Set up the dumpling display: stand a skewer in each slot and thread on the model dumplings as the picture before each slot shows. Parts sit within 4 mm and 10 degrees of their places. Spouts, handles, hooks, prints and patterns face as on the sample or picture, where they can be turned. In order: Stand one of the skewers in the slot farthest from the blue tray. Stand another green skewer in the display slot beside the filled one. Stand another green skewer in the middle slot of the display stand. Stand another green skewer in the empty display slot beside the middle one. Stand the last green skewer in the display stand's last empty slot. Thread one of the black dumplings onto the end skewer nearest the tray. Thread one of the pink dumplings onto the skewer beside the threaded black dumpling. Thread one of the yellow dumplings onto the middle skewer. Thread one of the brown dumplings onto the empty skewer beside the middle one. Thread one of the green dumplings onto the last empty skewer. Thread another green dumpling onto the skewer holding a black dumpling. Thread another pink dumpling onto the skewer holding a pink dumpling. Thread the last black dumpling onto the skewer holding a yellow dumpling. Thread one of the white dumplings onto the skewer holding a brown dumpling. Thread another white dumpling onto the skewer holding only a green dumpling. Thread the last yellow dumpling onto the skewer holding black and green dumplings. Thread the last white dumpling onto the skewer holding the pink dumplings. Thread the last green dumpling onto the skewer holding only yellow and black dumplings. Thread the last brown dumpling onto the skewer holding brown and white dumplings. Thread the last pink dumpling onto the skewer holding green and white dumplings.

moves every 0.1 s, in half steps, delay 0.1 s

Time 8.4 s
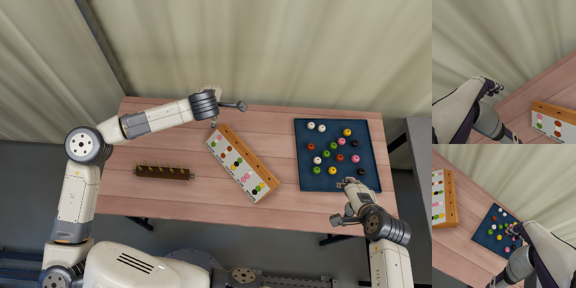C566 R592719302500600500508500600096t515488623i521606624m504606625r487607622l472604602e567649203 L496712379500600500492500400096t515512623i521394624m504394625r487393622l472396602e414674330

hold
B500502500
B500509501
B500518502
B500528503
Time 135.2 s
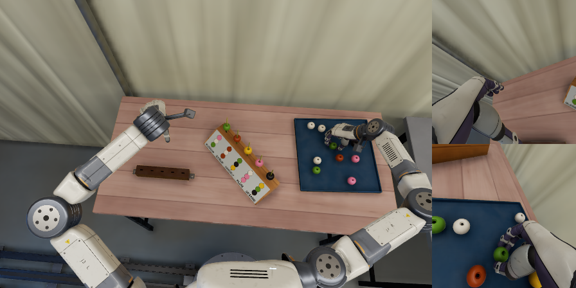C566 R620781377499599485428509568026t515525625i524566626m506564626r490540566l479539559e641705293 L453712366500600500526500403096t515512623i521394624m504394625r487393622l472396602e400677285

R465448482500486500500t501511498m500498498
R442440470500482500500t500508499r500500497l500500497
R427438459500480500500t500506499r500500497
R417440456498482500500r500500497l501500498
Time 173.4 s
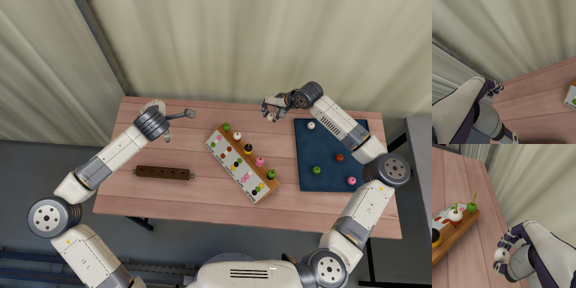C566 R544745392498599485427509568025t515525624i524565625m506565626r490542559l478541554e615701324 L453712366500600500526500403096t515512623i521394624m504394625r487393622l472396602e400677285

R402464495500462502500
R402462495500462500500
R404462496500464500500t499507499r500500499
R406466496500466500500
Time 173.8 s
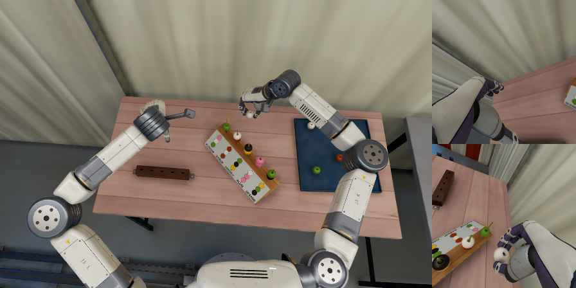C566 R523737391502599485411509545025t515525624i524565625m506565626r490542559l478541554e598699333 L453712366500600500526500403096t515512623i521394624m504394625r487393622l472396602e400677285

R414470496500468500500
R434476498500474500500
R458482497500482500500e453486511
R480492499e478488505
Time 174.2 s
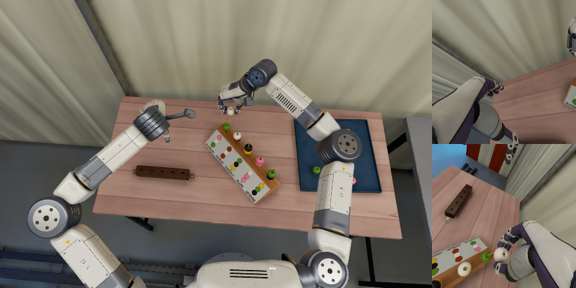C566 R507731391505599486404509525025t514525624i524564625m506565626r490542558l478541553e584697338 L453712366500600500526500403096t515512623i521394624m504394625r487393622l472396602e400677285

hold
hold
hold
hold
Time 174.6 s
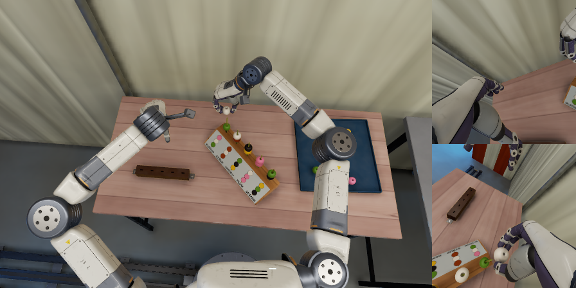C566 R506730391506599486403509524025t514525624i524564625m506565626r490542558l478540553e583696338 L454712366500600500526500403096t515512623i521394624m504394625r487393622l472396602e400677285

hold
R502504498506500502500
R502508496512500505500
R504514494518500507500
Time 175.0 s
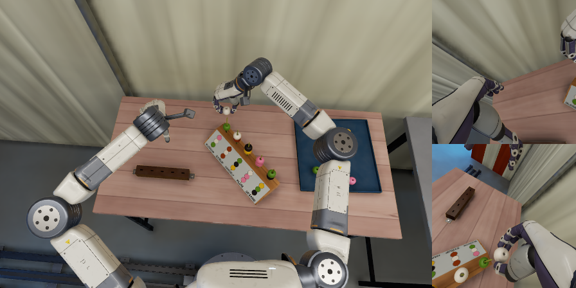C566 R506731390504599490403507524025t514525624i524564625m506565626r490542558l478541553e586697337 L453712366500600500526500403096t515512623i521394624m504394625r487393622l472396602e400677285

R504518494522500507500
R504518494518500507500
R502518496510500505500
R500522498504500502500
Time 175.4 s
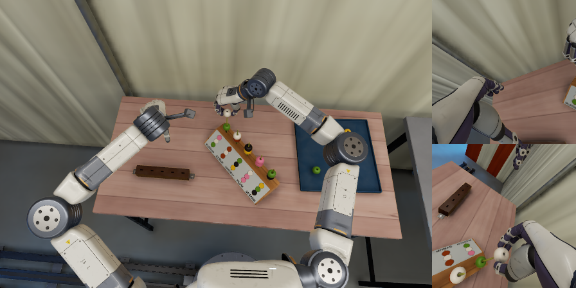C566 R506735390500600502403499524025t514525624i524564625m506565626r490542558l478540553e593700335 L453712366500600500526500403096t515512623i521394624m504394625r487393622l472396602e400677285

R500524500
R500526500
R500528500
R500536500
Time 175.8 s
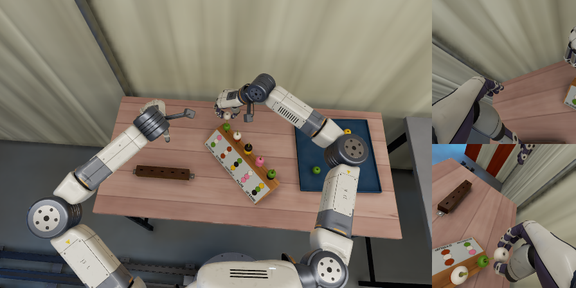C566 R506740390500600502403499524025t514525624i524564625m506565626r490542558l478541553e594703335 L453712366500600500526500403096t515512623i521394624m504394625r487393622l472396602e400677285

R498546500
R498558498e500520500
R498558498e500518500
R500546498
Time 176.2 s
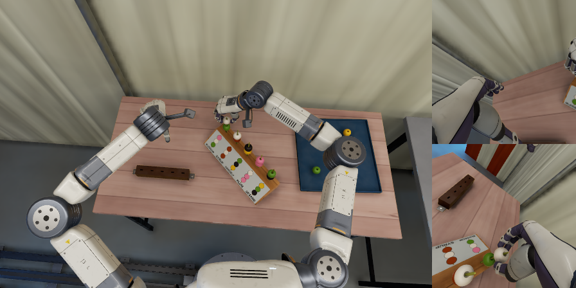C566 R506751390500600502403499524025t514525624i524564625m506565626r490542558l478541553e594707335 L453712366500600500526500403096t515512623i521394624m504394625r487393622l472396602e400677285

R500532500
hold
R500504500
Rt501508499m500495498
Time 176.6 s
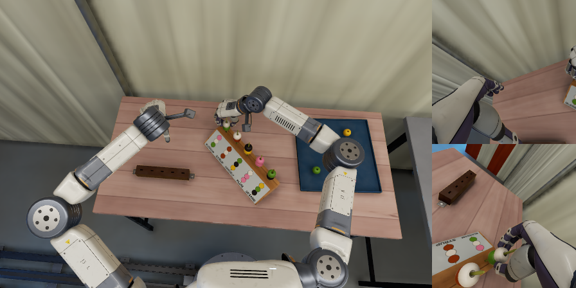C566 R506755390500600502403499524025t514525624i524564625m506565626r490542558l478541553e594709335 L453712366500600500526500403096t515512623i521394624m504394625r487393622l472396602e400677285

R500502500t501507499
Rt501505499i500498499m500496498
R500502500500502500500t500502500i500499500m500499500
R500502500500504500500t500499500i500501500m500501500
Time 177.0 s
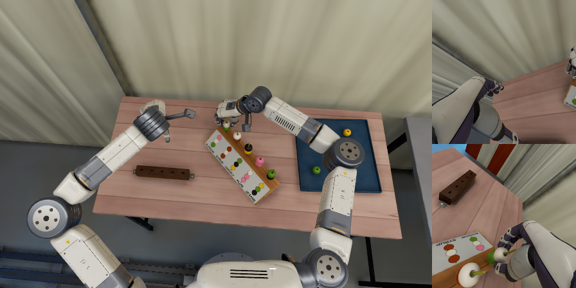C566 R506755389500600502403499525025t514524625i524564625m506564625r490542558l478541553e594709335 L453712366500600500526500403096t515512623i521394624m504394625r487393622l472396602e400677285

R500502500500506500500t500497499i500504500m500504500
R500500500500506500500t500495500i500506500m500506500
R500484502t500486500i500516501m500517500r500499503l500499502
R502466504500506500500t500490500i500514500m500514500r500499505l500499504
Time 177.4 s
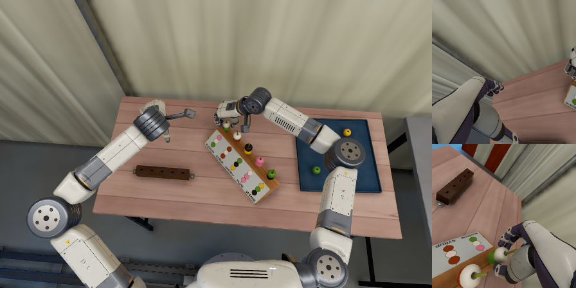C566 R506754390500600502404499528039t514518625i524571625m506572626r490541559l478540554e595708335 L453712366500600500526500403096t515512623i521394624m504394625r487393622l472396602e400677285

R511458511498516502500r500500504
R529464520496528502500t501499500m500502500r500501503l501499504
R558476532494536502500r500500502l501500502
R582490540494536502500r500500502e543486483 Le500500500
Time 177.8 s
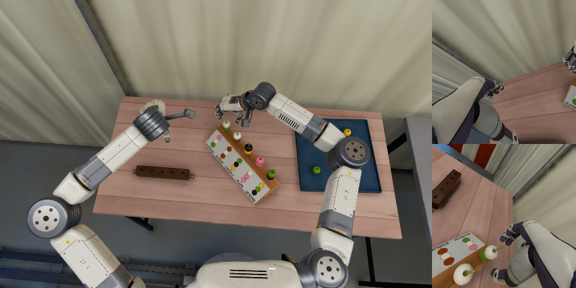C566 R512747393499600500410499544055t515512624i524581625m507581626r490541564l479539559e598705333 L453712366500600500526500403096t515512623i521394624m504394625r487393622l472396602e400677285

R602502537494534502500l500500501e554490476
R608510529496530502500r500499501
R611520520496528500500r500499501
R609520513496526500500
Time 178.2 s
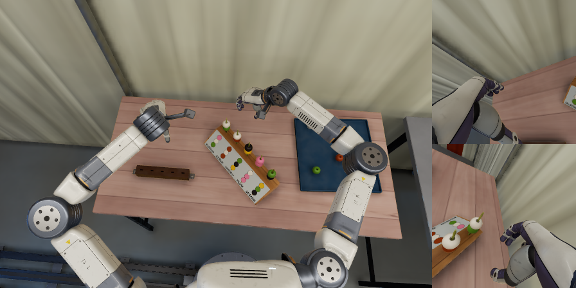C566 R534749400497600496423500564055t515512625i524581625m506581626r490540565l478539560e610704327 L453712366500600500526500403096t515512623i521394624m504394625r487393622l472396602e400677285

R612524508496524500500
R612524506496522500500e555504458
R610526501496520502500e551502457
R610524499496520502500e549500455
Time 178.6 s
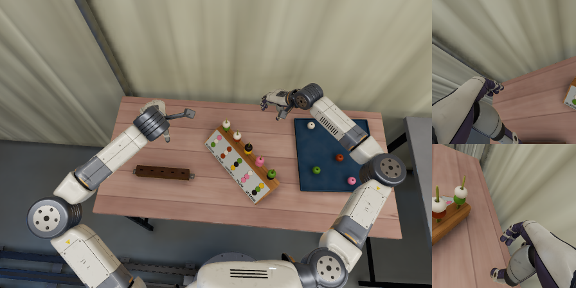C566 R557754401496600494434502575055t515512625i524581625m506581626r490540566l478539560e622706318 L453712366500600500526500403096t515512623i521394624m504394625r487393622l472396602e400677285

R611526495496522500500
R611526493498522500500
R611526493498520500500
R611526491496520500500
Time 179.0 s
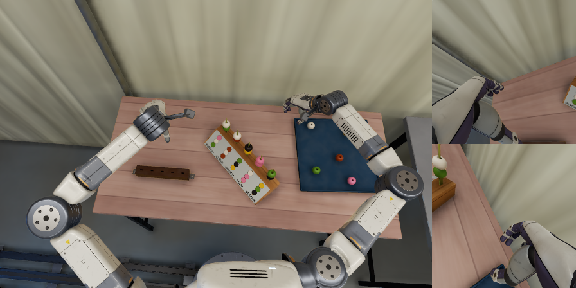C566 R580759399494600493447503585055t515512625i524581625m506581626r490540566l478539560e631707309 L453712366500600500526500403096t515512623i521394624m504394625r487393622l472396602e400677285

R611526489496520500500
R609526489496520500500
R609524489498522500500
R609526487498522502500
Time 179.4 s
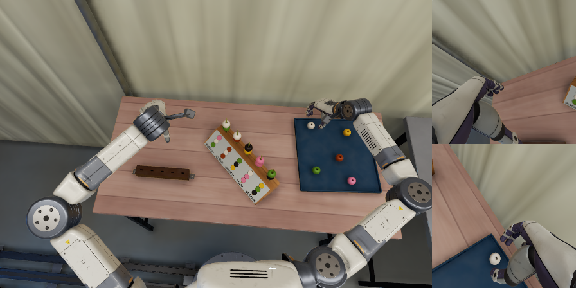C566 R603764397493599491460505592055t515512625i524581625m506581626r490540566l478539560e636707301 L453712366500600500526500403096t515512623i521394624m504394625r487393622l472396602e400677285

R611528487496520502500
R607526487496520500500
R603524489496520500500
R595524488498520500500
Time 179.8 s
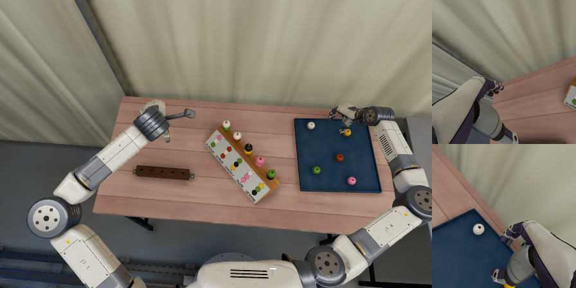C566 R626770394491599490474508596055t515512625i524581625m506581626r490540566l478539560e639708296 L453712366500600500526500403096t515512623i521394624m504394625r487393622l472396602e400677285

R573518491498514500500e504496494
R549512493498510500500
R524504498
hold
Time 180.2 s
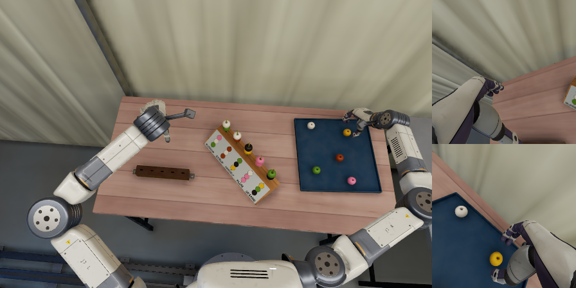C566 R637773393489599489482509598055t515512625i524581625m506581626r490540566l478539560e640707295 L453712366500600500526500403096t515512623i521394624m504394625r487393622l472396602e400677285

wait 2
R500512502t500505500i500495501m500495500
R500524502
R500534502t500505500i500495500m500494500
R500536502t500504500i500494500m500494500
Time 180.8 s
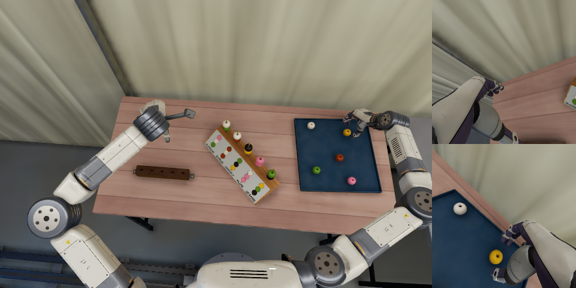C566 R637776393490599489482509598047t515516625i524577626m506577626r490540566l478539560e639709296 L453712366500600500526500403096t515512623i521394624m504394625r487393622l472396602e400677285

R500534500t500504500i500494500m500494500
R500526500t500504500i500494500m500494500
R500514500t500505500i500494500m500494500
Rt500505500i500493500m500494500
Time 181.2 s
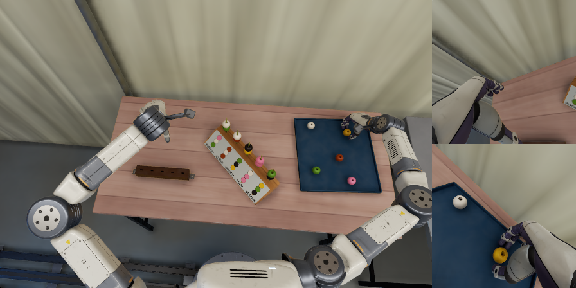C566 R637782393490599489482509598035t515520625i524570626m506570626r490540566l478539560e638710297 L453712366500600500526500403096t515512623i521394624m504394625r487393622l472396602e400677285

Rt500505500i500494500m500494500
Rt500505500i500493500m500494500
R500498500t500501500m500494500
R500486500500498500500t500505499i499497499m500498499
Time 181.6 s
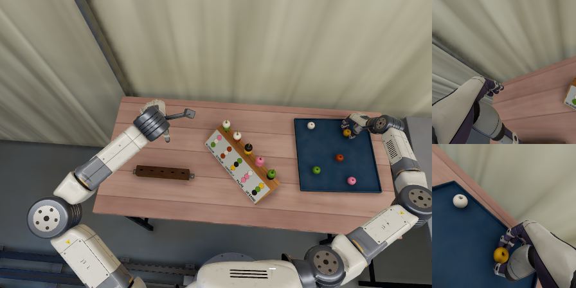C566 R637782393490599489482509598026t515523625i524564626m506564626r490540566l478539560e638710297 L453712366500600500526500403096t515512623i521394624m504394625r487393622l472396602e400677285

R494470498500494500500t500510497i499497498m500498498r500501498l501501498
R475454484500484500500t501513497i499497498r500500497
R454448471500474500500i499494498m500495498l501501497
R433446459500470500500r500500497
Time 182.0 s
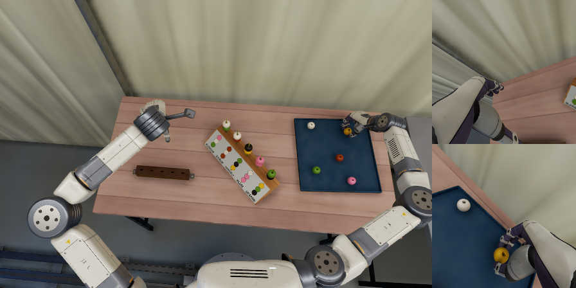C566 R634776391491599488474509596024t515525624i524564625m507564625r490540564l479540558e641708294 L453712366500600500526500403096t515512623i521394624m504394625r487393622l472396602e400677285

R421448453500468500500r500500497l500500498
R415450450500468500500l500500498
R411454448500470500500r500500497l500500498
R411456448498472502500
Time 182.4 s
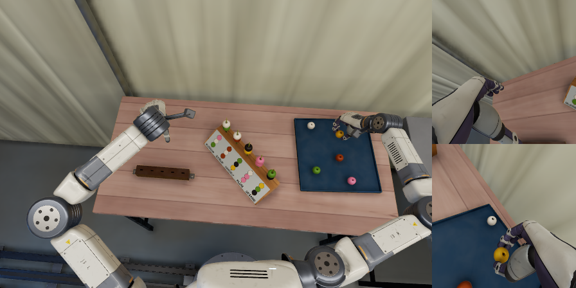C566 R617765381494599487453509588024t515525624i524564625m507564625r490540561l479540555e644704286 L453712366500600500526500403096t515512623i521394624m504394625r487393622l472396602e400677285

R411456448498470502500m499495498r500501497l500501498
R413456448500470502500
R411456448500470502500
R411456448498470502500r500501498l500501498
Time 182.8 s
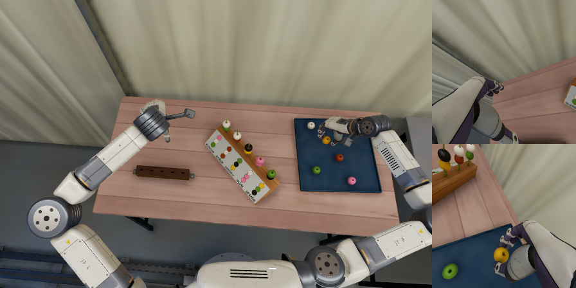C566 R599756370497599486436508576024t515525624i524564625m506564625r490541558l478541553e645703283 L453712366500600500526500403096t515512623i521394624m504394625r487393622l472396602e400677285

R411458448498470500500
R411458448500470500500
R411458448500470502500r499501499
R411458448498470502500
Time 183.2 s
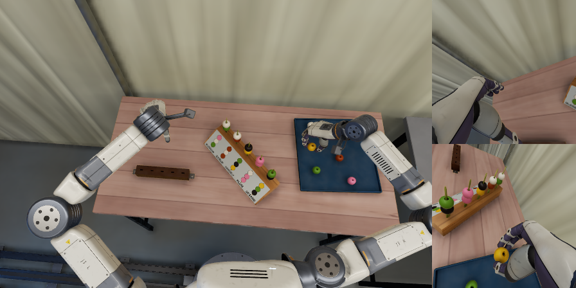C566 R581747359500599486421509560024t515525624i524564625m506563625r490542556l478542551e645703285 L453712366500600500526500403096t515512623i521394624m504394625r487393622l472396602e400677285

R411458448498470500500e486496535
R411458448500470500500e483492539 Le498496498
R413458448500470502500e477494543
R415458448498470502500e475498546
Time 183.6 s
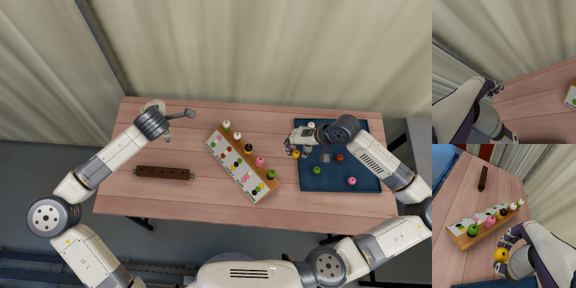C566 R562738348503599486410509542024t515525624i524564625m506563625r490542556l478542551e641702293 L453712366500600500526500403096t515512623i521394624m504394625r487393622l472396602e400677285

R423462453498472500500e473496550
R442472466500480500500e475494540
R461482477500486500500e482492527
R481490489e491494513
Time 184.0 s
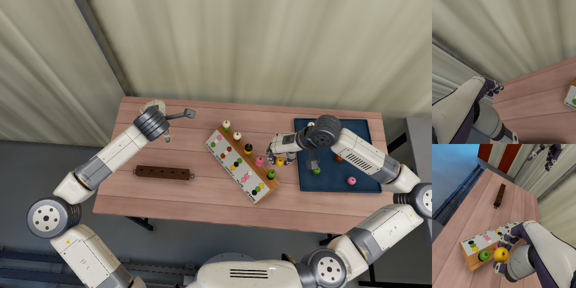C566 R548731340506599487404509525024t515525624i524564625m506563625r490542556l478542551e636701301 L453712366500600500526500403096t515512623i521394624m504394625r487393622l472396602e400676285

Re496498506
hold
hold
R502512496
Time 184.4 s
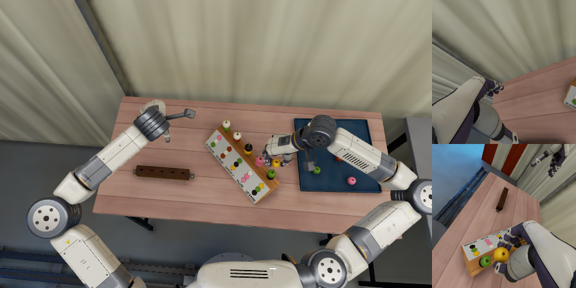C566 R547730339506599487403509524024t515525624i524564625m506563625r490542556l478542551e636700302 L453712366500600500526500403096t515512623i521394624m504394625r487393622l472396602e400677285

R502524494
R502530494
R502526496
R500524498
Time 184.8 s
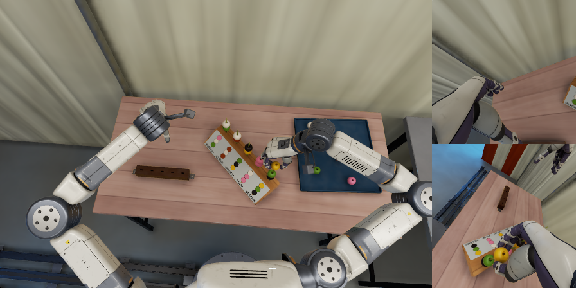C566 R547735338506599486403509524024t515525624i524564625m506563625r490542556l478542551e637702300 L453712366500600500526500403096t515512623i521394624m504394625r487393622l472396602e400677285

R500524500t500510498r500501500
R500526500
R500528500
R500534500
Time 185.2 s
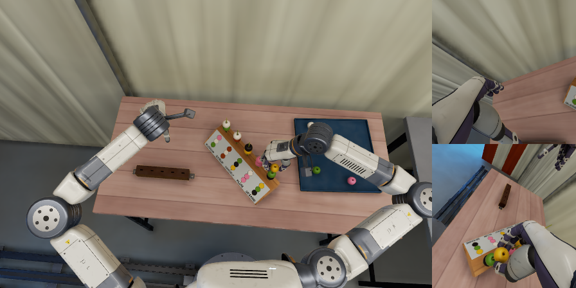C566 R547741337506599486403509524024t515525624i524564625m506563625r490543556l478542551e637703300 L453712366500600500526500403096t515512623i521394624m504394625r487393622l472396602e400677285

R500540500
R500538500
R500528500
R500514500
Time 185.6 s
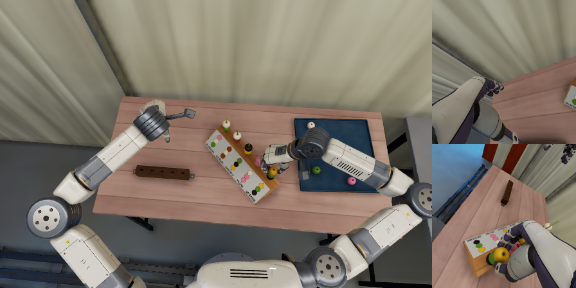C566 R547748337506599486403509524024t515525624i524564625m506563625r490543556l478542551e638705299 L453712366500600500526500403096t515512623i521394624m504394625r487393622l472396602e400677285

hold
hold
R500500500500502500500t500508499i500496499m500496499
R500500500500504500500t500503500i500499500m500499500
R500500500500506500500t500499500i500501500m500501500
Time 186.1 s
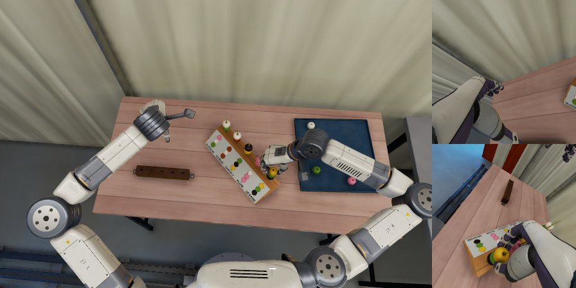C566 R547749337506599486403509525024t515524625i524564625m506563625r490543556l478542551e638705299 L453712366500600500526500403096t515512623i521394624m504394625r487393622l472396602e400677285

R500498500t500497500i500503500m500503500
R500482500500504500500t500495500i500505500m500505500
R502464502t500485500i500517500m500518500r500498503l501498502
R511458515500504500500t500490500i500515500m500515500r500497504l500499502
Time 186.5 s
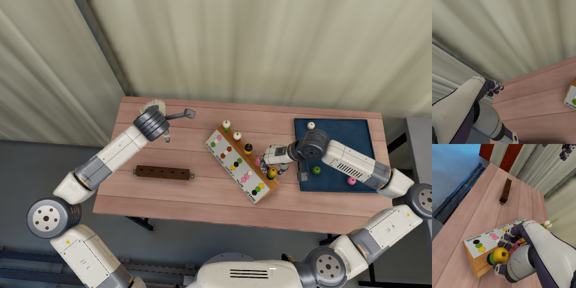C566 R547746338505599486404509528032t515520625i524568626m506568625r490543556l478542551e638704298 L453712366500600500526500403096t515512623i521394624m504394625r487393622l472396602e400677285

R522462530500506500500r500499505l501498505
R543482553500508500500r500499503l500499503
R559502570500508500500t500501500r500500502
R571522579498508500500r500500502l501499503
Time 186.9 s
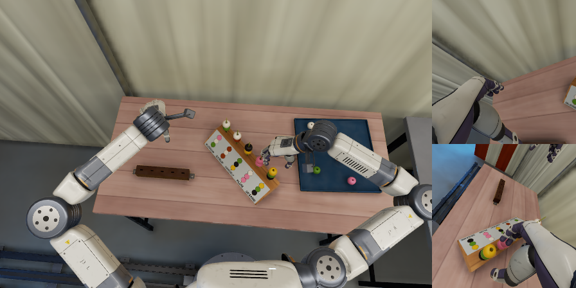C566 R553740346504599486406509532055t515512625i524581625m506581625r490541561l478540556e639703298 L453712366500600500526500403096t515512623i521394624m504394625r487393622l472396602e400677285

R573532581500508500500r500500502
R573540579500506500500r500500502
R571542581500504500500r500500502l500500502e493504514
R569546579502504500500r500500502e489502519
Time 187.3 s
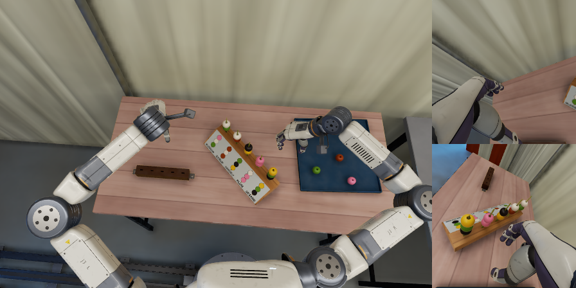C566 R568747362503599485407509536054t515513625i524581625m506581625r490541564l479539558e638705299 L453712366500600500526500403096t515512623i521394624m504394625r487393622l472396602e400677285

R567548579502504500500r500500502
R567550579500506498500
R563552578
R561552580502504498500
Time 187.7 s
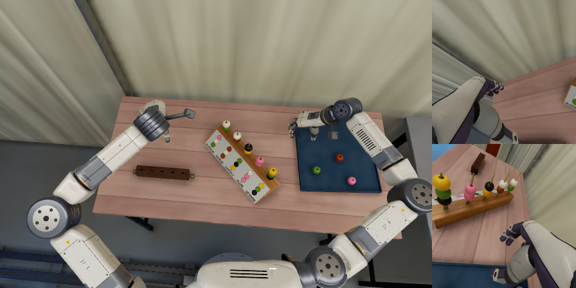C566 R583757379503599485409509540054t515513625i524581625m506581625r490541566l478539559e633707305 L453712366500600500526500403096t515512623i521394624m504394625r487393622l472396602e400676285

R561554580502504500500
R557552578502504500500
R551548572
R536536555500502498500
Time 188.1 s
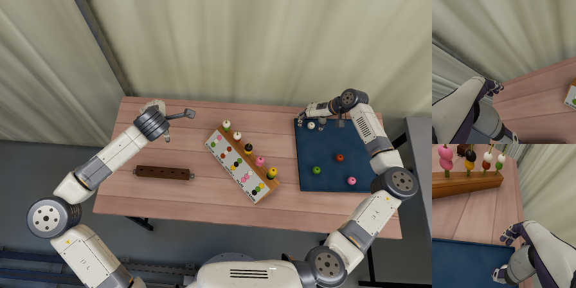C566 R595768395502599485409508542054t515513625i524581625m506581625r490541566l478539559e623713317 L453712366500600500526500403096t515512623i521394624m504394625r487393622l472396602e400676285

R524524538500502498500
R513512521
hold
hold
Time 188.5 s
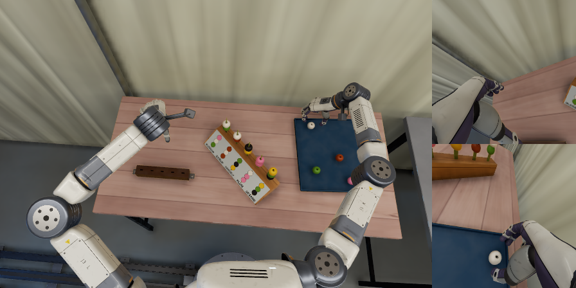C566 R599773402502599485410509543054t515513625i524581625m506581625r490541566l478539559e616714322 L453712366500600500526500403096t515512623i521394624m504394625r487393622l472396602e400676285

hold
R500510500t500505500i500495500m500495500
R498522500
R498534500i500495500m500495500
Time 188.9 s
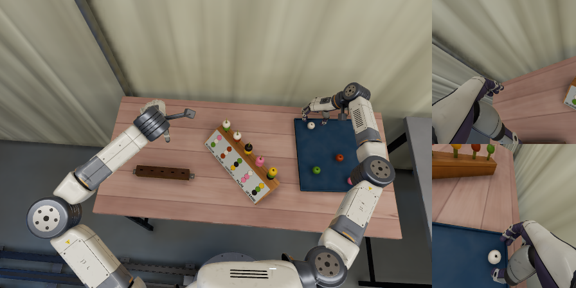C566 R600774402503599485410509543050t515515625i524579626m506579625r490541566l478539559e616715322 L453712366500600500526500403096t515512623i521394624m504394625r487393622l472396602e400677285

R498536500t500504500i500495500m500495500
R500534500t500504500i500495500m500495500
R500526500t500504500i500494500m500495500
Rt500505500i500494500m500495500
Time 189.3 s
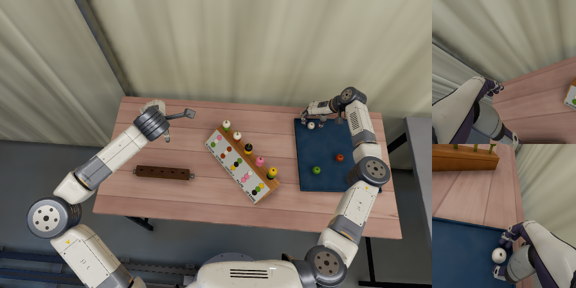C566 R599781402502599485410509543038t515519625i524573626m506573625r490541566l478539559e614718323 L453712366500600500526500403096t515512623i521394624m504394625r487393622l472396602e400677285

R500504500t500505500i500494500m500495500
Rt500506500i500494500m500495500
Rt500506500i500494500m500495500
R500498500t500503500i500494500m500495500
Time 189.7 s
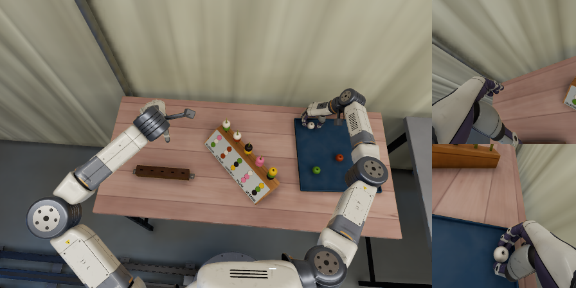C566 R599782402503599485410509543027t515525625i524566626m506567625r490541566l478539559e614719323 L453712366500600500526500403096t515512623i521394624m504394625r487393622l472396602e400677285

R498484500t500503499i499498499m500499499
R496468496500498500500t501508498i499497499m500498499r500500499l500501499
R481452485500494500500t501513496i499496498m500497498r500500497l501500497e529472484
R462446469500492500500t501511498l501501497
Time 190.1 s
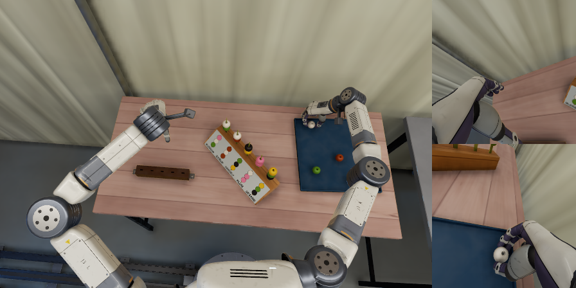C566 R599778401503599485410509542025t515525625i524565626m506566625r490541565l478539559e617716321 L453712366500600500526500403096t515512623i521394624m504394625r487393622l472396602e400676285

R443440454500492500500t501510498i499494499r500500497
R434438443500492500500m500495498r500500497l501501497
R428438441500492502500
R424442441500492502500i499494498r500500497
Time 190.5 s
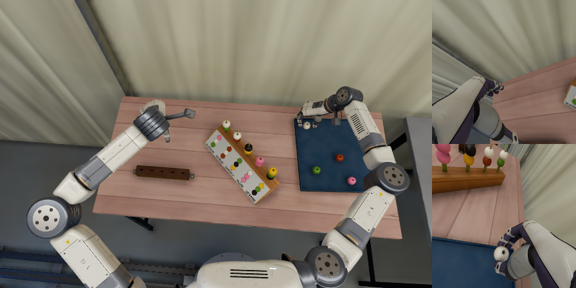C566 R587766392504599486407509536024t515526624i524565626m506566625r490541561l479540555e627711313 L453712366500600500526500403096t515512623i521394624m504394625r487393622l472396602e400676285

R422444439m500496499r500501497l500500498e523474480
R422446439498494500500
R422444437498494502500
R422444437500494502500r500501498l500501498
